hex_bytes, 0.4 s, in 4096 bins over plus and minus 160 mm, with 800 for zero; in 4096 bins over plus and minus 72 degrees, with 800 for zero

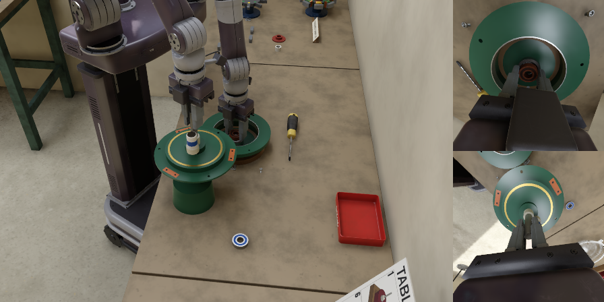R -84 689 869, 0 100 1, 80 0 -60, 16. L 22 892 1068, 1 100 0, -83 1 56, 39. Base. Camera 944, -1 67 74, 100 1 0

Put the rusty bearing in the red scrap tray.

801804802800800800FFF7F47F46BF7F47FC7FFB12800800800
